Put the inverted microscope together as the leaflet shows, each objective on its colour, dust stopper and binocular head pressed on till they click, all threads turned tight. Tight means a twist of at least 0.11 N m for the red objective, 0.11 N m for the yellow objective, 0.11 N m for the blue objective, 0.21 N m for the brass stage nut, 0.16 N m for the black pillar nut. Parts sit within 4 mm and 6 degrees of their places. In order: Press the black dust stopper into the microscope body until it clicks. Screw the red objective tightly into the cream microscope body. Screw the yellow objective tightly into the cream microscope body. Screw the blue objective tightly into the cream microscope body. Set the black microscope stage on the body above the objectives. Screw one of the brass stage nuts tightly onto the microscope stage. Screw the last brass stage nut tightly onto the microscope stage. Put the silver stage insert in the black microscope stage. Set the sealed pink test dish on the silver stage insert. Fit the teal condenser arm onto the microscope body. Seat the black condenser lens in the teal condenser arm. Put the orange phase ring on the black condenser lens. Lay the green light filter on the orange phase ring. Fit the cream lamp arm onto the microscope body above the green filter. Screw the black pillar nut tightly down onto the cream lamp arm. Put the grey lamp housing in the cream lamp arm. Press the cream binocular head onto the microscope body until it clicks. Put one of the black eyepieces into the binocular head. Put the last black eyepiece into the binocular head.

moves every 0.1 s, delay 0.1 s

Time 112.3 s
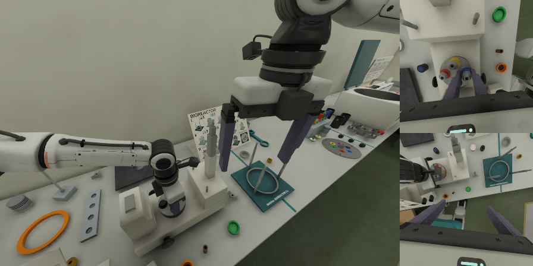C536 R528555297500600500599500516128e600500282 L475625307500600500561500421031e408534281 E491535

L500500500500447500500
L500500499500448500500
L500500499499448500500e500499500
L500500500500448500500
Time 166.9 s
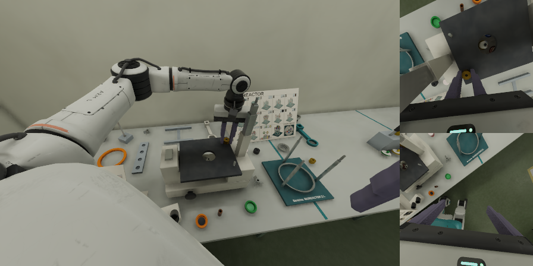C542 R570551256500600500581500441128e610496194 L528606351499600500401499514026e455531335 E536542

hold
hold
L500500500500500500510
L500500500500496500507
L500500500500477500500
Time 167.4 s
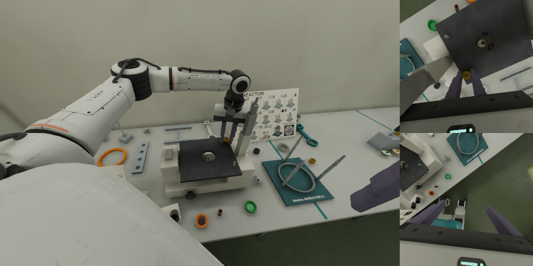C542 R570551256500600500581500441128e610496194 L528606351499600500401499517026e455531335 E536542

L500500500500458500500e501499500
L500500500500450500500
L500500500500448500500e501498500
L499500500500448500500
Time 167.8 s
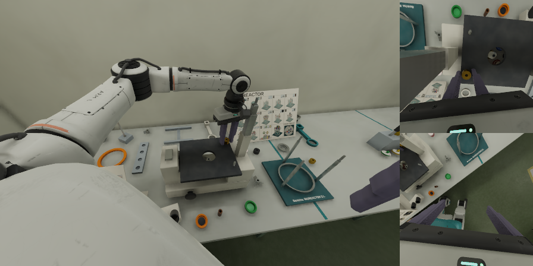C542 R570551256500600500581500441128e610497194 L528606351499600500410500456033e455532335 E536542

L500500500500449500500e501497500
L500500500500449500500
L500499500500448500500
L500500500500448500500e501498500
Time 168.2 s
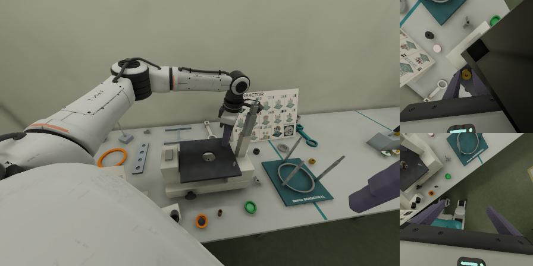C542 R570552256500600500581500441128e610497194 L528606351500600500469500405033e455531335 E536542

L500500500500452500487
L500500500500471500500
L500500500500494500500
L500500500500521500500
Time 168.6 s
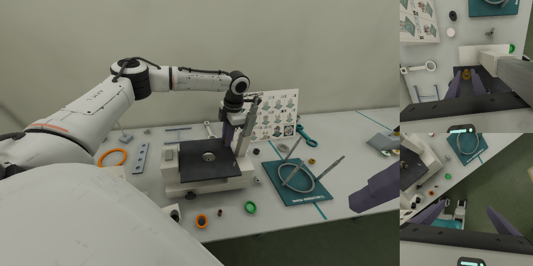C542 R570552256500600500581500441128e611497194 L528607351500600500523500403026e455531335 E536542

L500500500500542500500e501500500
L500500500500550500500
L500500500500552500500
L500500500500552500500e501501500
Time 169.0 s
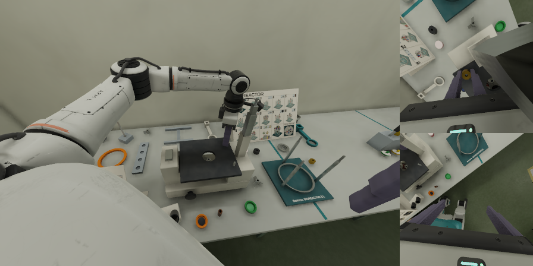C542 R570552256500600500581500441128e610497194 L528606351500600500463500407026e455531335 E536542

L500500500500551500500
L500500500500552500500e500500500
L500500500500552500500
L500500500500552500500
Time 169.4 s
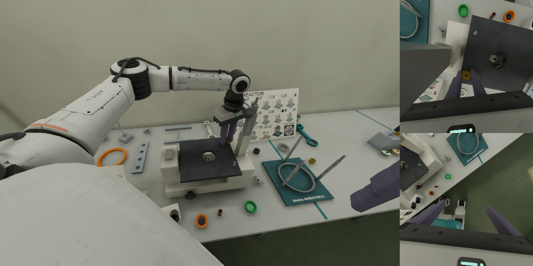C542 R570551256500600500581500441128e610497194 L528606351500600500407500462026e455531335 E536542

L500500500500548500510e500500500
L500500500500529500507
L500500500500506500500
L500500500500479500500
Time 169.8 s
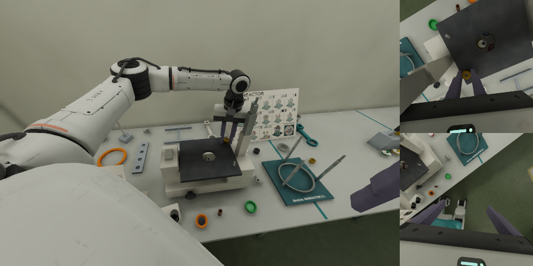C542 R570551256500600500581500441128e610497194 L528606351500600500401500516026e455531335 E536542

L500500500500458500500
L500500500500450500500e501498500
L500500500500448500500
L500500500500448500500
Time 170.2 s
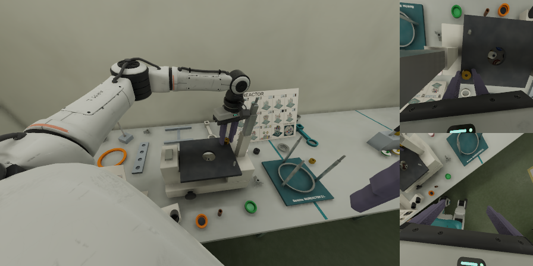C542 R570551256500600500581500441128e610497194 L528606351500600500415500447033e455531335 E536542

L499500500500449500500e501497500
L500500500500449500500
L500499500500448500500
L500500500500448500500e502498500
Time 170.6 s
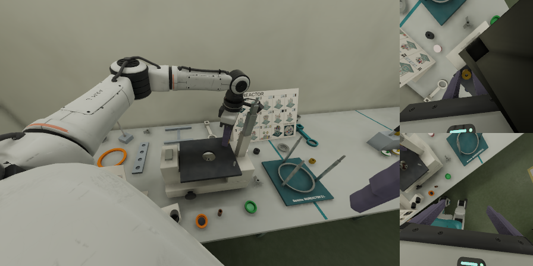C542 R570551256500600500581500441128e610497194 L528606351500600500479500402033e455531335 E536542

L500500500500452500487
L500500499499471500500
L500500500499494500500
L500500500500521500500
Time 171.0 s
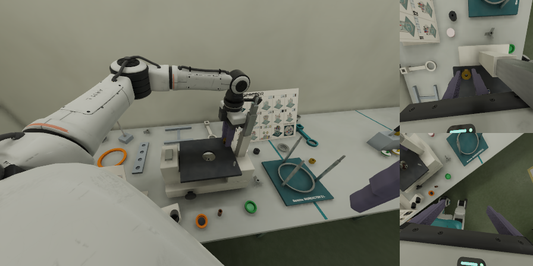C542 R570551256500600500581500441128e610497194 L528606351500600499523499403033e455530335 E536542

L500500500500542500500e501500500
L499501500500550500500
L499500500500551500500
L499500500500552500500e500500500
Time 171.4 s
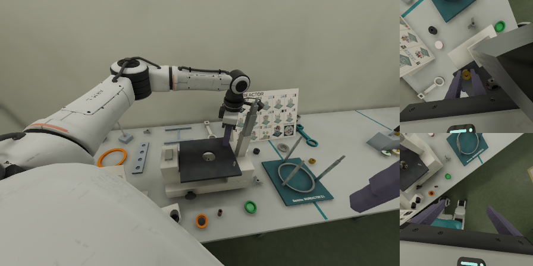C542 R570551256500600500581500441128e610497194 L528606351500600500454499411026e455531335 E536542

L500500500500552500500
L500500500500551500500
L500500500500551500500e500500500
L500500500500552500500
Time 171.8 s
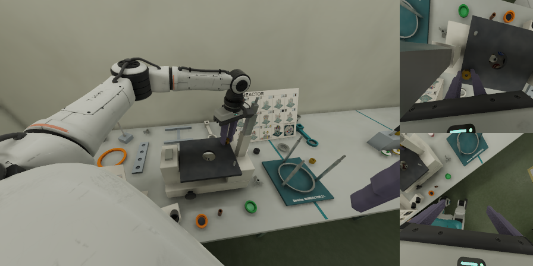C542 R570551256500600500581500441128e610496194 L528606351500600500408500462026e455531335 E536542

L500500500500549500500
L500500500500530500500
hold
hold
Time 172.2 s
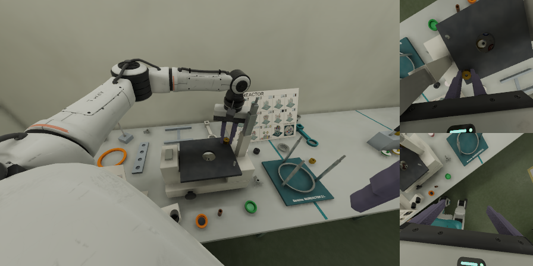C542 R570551256500600500581500441128e610496194 L528606351500600500401500517026e455532335 E536542

L500500500500500500500
hold
L500500500500500500510
L500500500500500500506
L500500500500496500500
L500500500500478500500e501497500
L500500500500458500500
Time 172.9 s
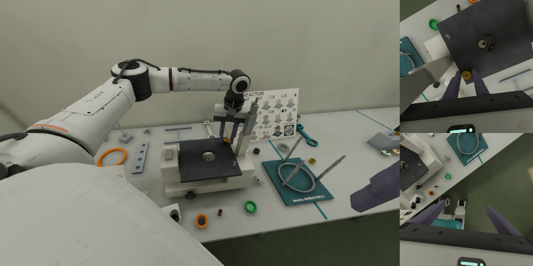C542 R570551256500600500581500441128e610497194 L527606351500600500400500502033e455532335 E536542

L500500500500450500500
L500501500500449500500e501498500
L500500501500448500500
L500499500500448500500
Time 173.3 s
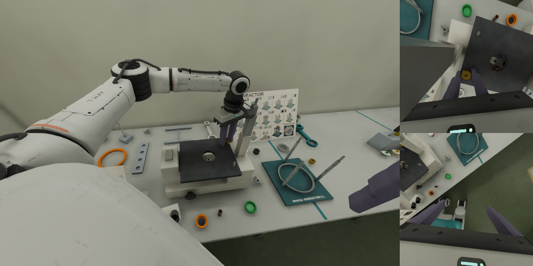C542 R570552256500600500581500441128e610497194 L528607351500600500421500439032e455532335 E536542

L499500500500449500500e501497500
L500500500500449500500
L500500500500448500500
L500500500500452500488e502498500
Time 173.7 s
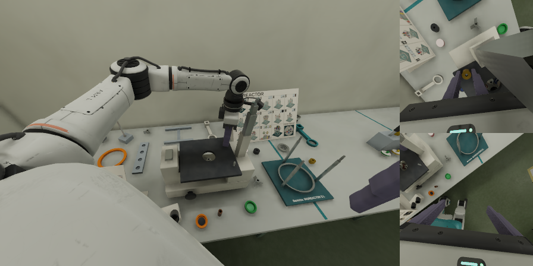C542 R570551256500600500581500441128e610497194 L528606351500600500488500401032e455531335 E536542

L500500500500471500500
L500500500500494500500
L500500500500521500500
L500500500500542500500
